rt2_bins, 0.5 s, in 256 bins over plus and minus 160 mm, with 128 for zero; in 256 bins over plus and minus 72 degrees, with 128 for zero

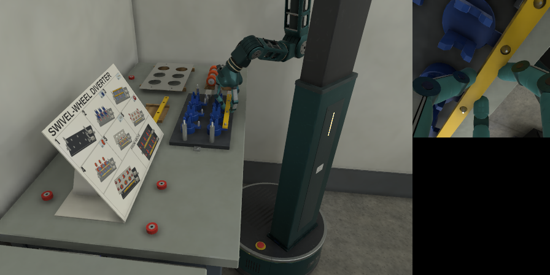R 131 244 59, 0 0 -100, -74 -67 0, 31, tips 0 -14 154, 24 14 153, -25 14 153. Base. Camera -655 1026 632, 64 -54 -55, -65 -76 1

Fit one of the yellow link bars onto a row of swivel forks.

0 128 128 124 128 128 128 228 128 115 133 128 128 128 127 128 128 128 128 128
